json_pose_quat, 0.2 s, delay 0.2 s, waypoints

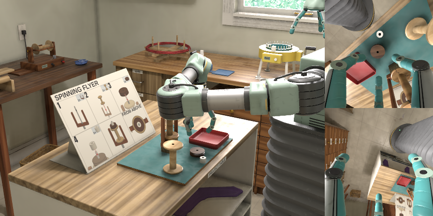R 305 -424 413, 0 0 -100, 0 100 0, 142, tips 0 -82 147, 71 41 147, -71 41 147. L 464 144 117, 0 0 -100, -4 100 0, 69, tips 0 43 147, 37 -21 146, -37 -21 146. Base. Camera -394 1289 745, 62 -70 -36, -75 -67 0
{"right": {"position": [0.305, -0.424, 0.413], "rotation": [0.001, -0.001, -1.000, -0.002], "gripper": 0.142, "thumb": [0.000, -0.082, 0.147], "index": [0.071, 0.041, 0.147], "middle": [-0.071, 0.041, 0.147]}, "left": {"position": [0.464, 0.144, 0.117], "rotation": [0.001, 0.022, -1.000, -0.001], "gripper": 0.069, "thumb": [0.000, 0.043, 0.147], "index": [0.037, -0.021, 0.146], "middle": [-0.037, -0.021, 0.146]}, "base": [0.000, 0.000, 0.000]}

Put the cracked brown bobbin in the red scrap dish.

{"right": {"rotation": [0.000, -0.001, -1.000, -0.001]}, "left": {"position": [0.545, 0.175, 0.210], "rotation": [0.001, -0.113, -0.994, 0.000], "gripper": 0.085, "thumb": [0.000, 0.051, 0.147], "index": [0.044, -0.025, 0.146], "middle": [-0.044, -0.025, 0.146]}}
